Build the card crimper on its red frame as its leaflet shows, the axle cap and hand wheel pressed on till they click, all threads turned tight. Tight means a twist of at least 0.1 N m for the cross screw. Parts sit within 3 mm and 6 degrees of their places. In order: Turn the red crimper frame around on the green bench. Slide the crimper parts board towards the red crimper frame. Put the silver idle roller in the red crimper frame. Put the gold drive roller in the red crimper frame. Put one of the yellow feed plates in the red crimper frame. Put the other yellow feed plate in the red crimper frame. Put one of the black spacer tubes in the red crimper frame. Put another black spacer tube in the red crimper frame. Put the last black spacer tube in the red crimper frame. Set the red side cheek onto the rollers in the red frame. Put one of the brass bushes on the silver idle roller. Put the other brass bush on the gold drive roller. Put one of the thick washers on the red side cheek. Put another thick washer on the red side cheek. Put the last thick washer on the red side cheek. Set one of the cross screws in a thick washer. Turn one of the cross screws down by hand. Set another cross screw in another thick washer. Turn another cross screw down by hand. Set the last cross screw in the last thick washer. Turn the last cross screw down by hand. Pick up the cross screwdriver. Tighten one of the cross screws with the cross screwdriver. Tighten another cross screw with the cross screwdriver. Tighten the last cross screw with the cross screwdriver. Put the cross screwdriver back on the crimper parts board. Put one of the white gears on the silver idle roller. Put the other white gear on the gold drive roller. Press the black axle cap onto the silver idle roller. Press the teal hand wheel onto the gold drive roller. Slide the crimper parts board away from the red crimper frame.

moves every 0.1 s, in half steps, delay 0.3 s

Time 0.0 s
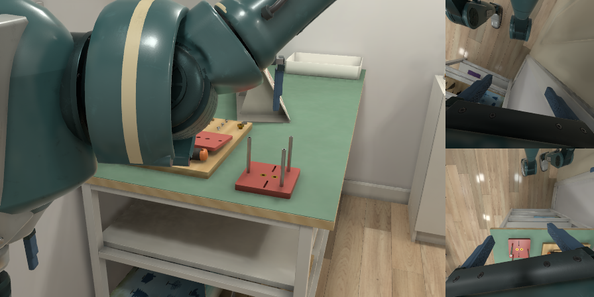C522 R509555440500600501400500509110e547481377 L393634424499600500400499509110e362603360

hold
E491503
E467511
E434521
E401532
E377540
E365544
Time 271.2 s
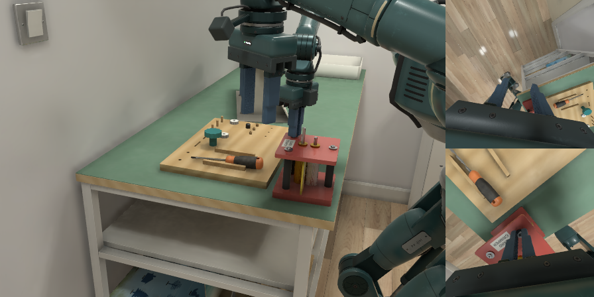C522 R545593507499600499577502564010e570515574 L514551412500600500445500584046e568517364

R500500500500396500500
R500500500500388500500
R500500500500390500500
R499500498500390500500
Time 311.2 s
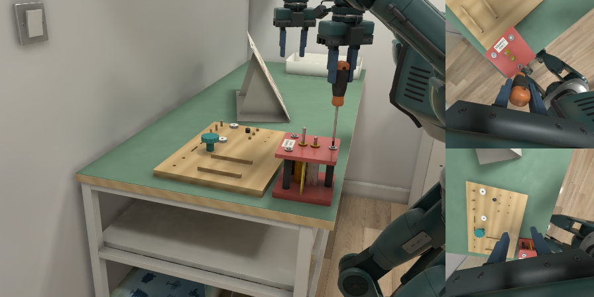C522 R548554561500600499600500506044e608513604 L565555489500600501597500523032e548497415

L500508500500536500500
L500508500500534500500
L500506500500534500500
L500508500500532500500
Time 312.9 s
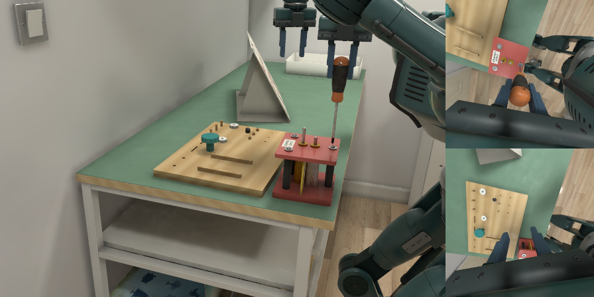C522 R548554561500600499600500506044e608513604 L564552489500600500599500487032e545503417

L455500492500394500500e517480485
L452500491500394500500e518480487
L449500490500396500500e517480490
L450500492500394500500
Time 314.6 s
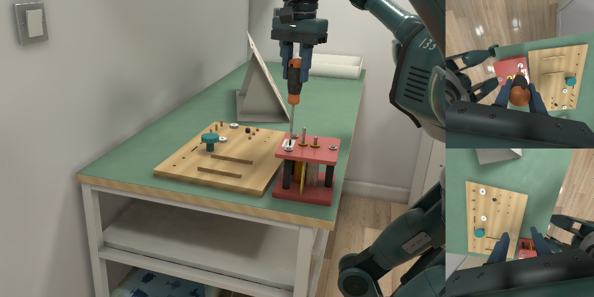C522 R548554561500600499600500506044e608513604 L539553485500600500424500565032e559485413

L500514500500506500500
L500516500500538500500
L499514498499574498500
L497512499499592498500
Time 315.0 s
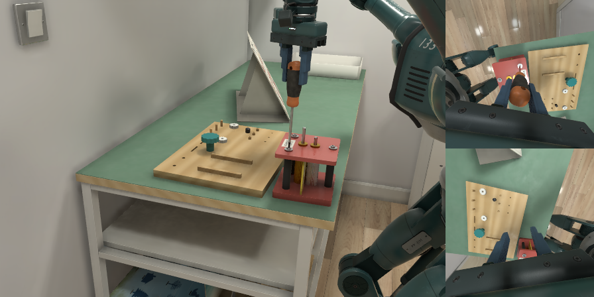C522 R548554561500600499600500506044e608513604 L539555484500600501424499565032e558486413

L497510499499596498500
L497506499500596500500
L497506499500596500500
L497506499500594500500
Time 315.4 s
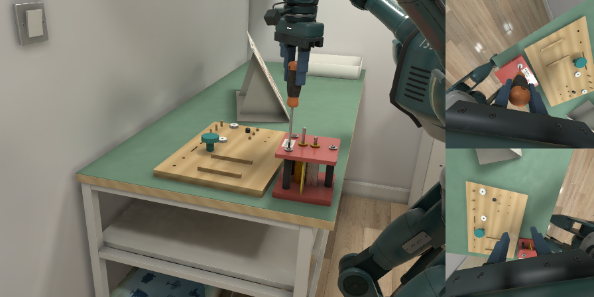C522 R548554561500600499600500506044e608513604 L538555485499600500460499592032e555490412

L498506501500594500500
L498508501500596500500
L498508501500596500500
L498506501500596500500
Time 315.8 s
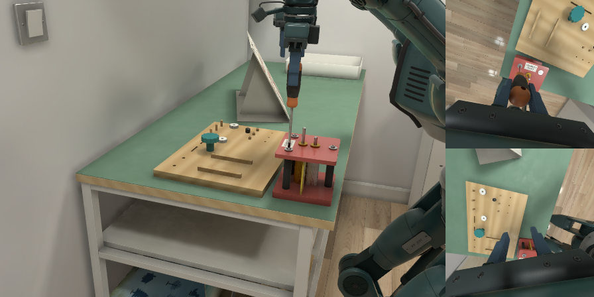C522 R548554561500600499600500506044e608513604 L538555485500600501529499596032e550497410

L498508501500596500500
L498508501500594500500
L500506500500574500500
L500508500500550500500
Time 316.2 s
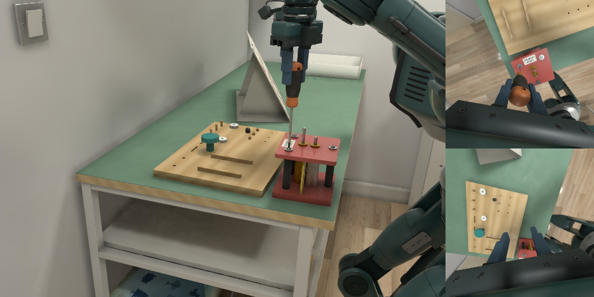C522 R548554561500600499600500506044e608513604 L538555485500600500584500554032e545503410

L500508500500538500500
L500508500500534500500
L498508501500534500500
L498508501500534500500
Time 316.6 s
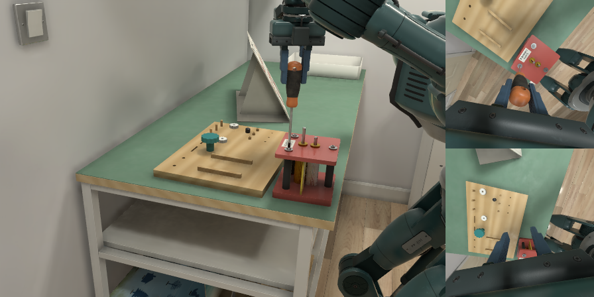C522 R548554561500600499600500506044e608513604 L538555485500600500600500504032e543508410

L500508500501532502500
L500508500501532502500
L498500501500492500500
hold
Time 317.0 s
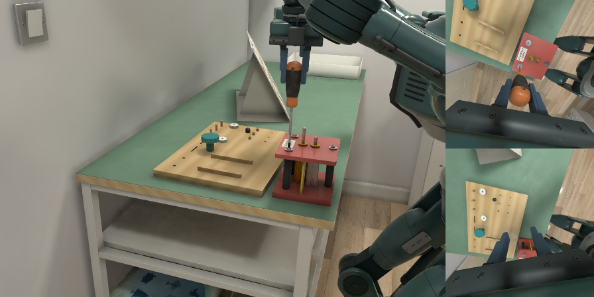C522 R548554561500600499600500506044e608513604 L538555485500600500598500480032e542509411

hold
hold
hold
L498490501
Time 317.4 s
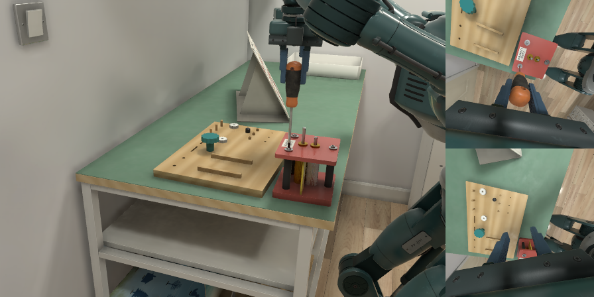C522 R548554561500600499600500506044e608513604 L538555485501600500598499478032e542510411

L500484500501494502500
L502486504501460502500
L503494507500424500500
L506500517500408500500e513472514
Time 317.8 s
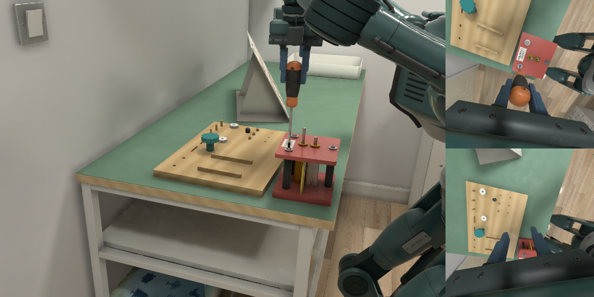C522 R548554561500600499600500506044e608513604 L538554485500600500598500478032e542510411

L509502524500404500500e515468522
L510502531500404500500e513470529
L510500535500404500500e513470534
L511500539500406500500e515470537
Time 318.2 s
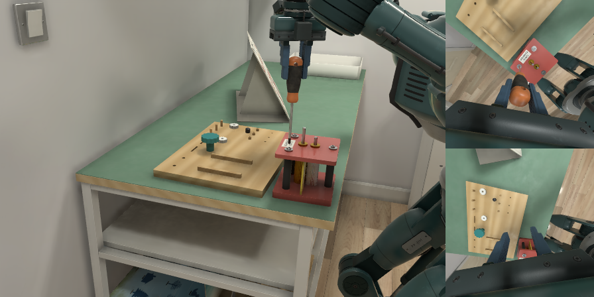C522 R548554561500600499600500506044e608513604 L539553487500600500597500525032e544505412

L514500540500404500500e518470540
L514502540500404500500e520472539
L512502536500404500500e522472538
L511500533500404500500
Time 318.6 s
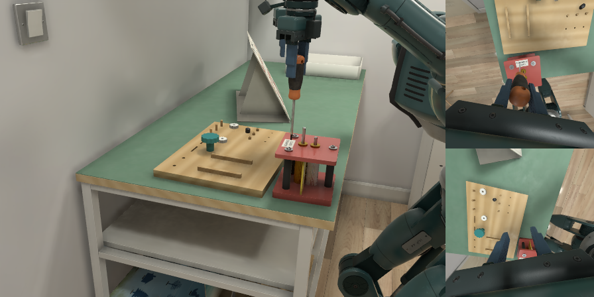C522 R548554561500600499600500506044e608513604 L541553495500600500557500582032e547499420

L509500529500404500500
L508500523500404500500
L506500513500410500500
L503500505501444502500
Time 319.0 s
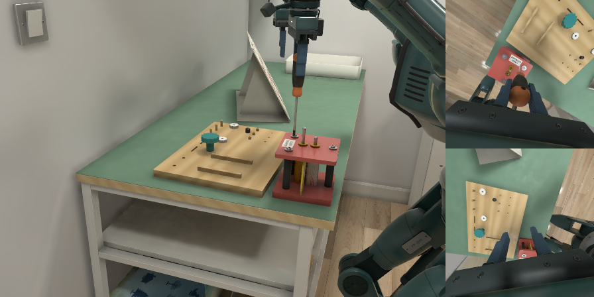C522 R548554561500600499600500506044e608513604 L544553503500600500488500599032e552492428

hold
L500500500500498500500
hold
hold
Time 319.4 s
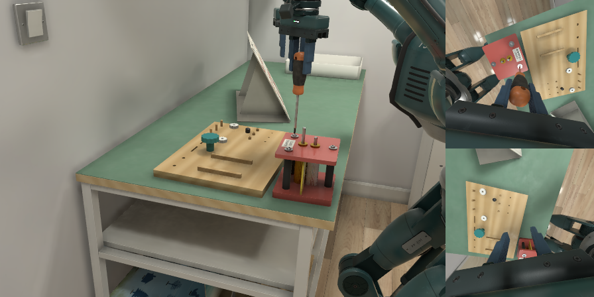C522 R548554561500600499600500506044e608513604 L545553506499600500434499575032e556488432

L504504498
L504508500
L503510501
L502512499499506498500
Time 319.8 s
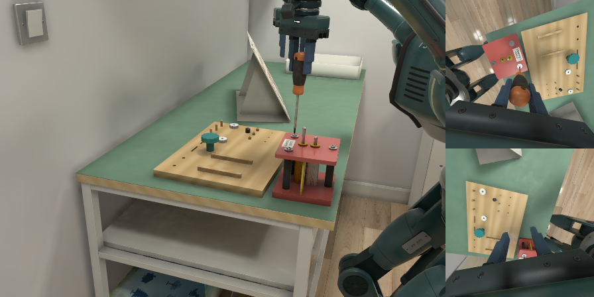C522 R548554561500600499600500506044e608513604 L545553506499600500434499575032e556488432

L502514499499538498500
L500512500499574498500
L500510500499592498500
L499510498499596498500
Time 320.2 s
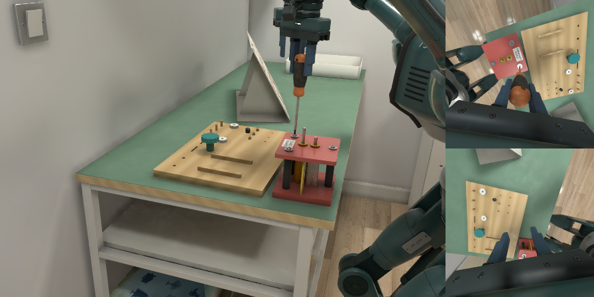C522 R548554561500600499600500506044e608513604 L545554506499600501435499576032e556488432

L499510498499596498500
L498508501499596498500
L498506501499594498500
L498506501499594498500
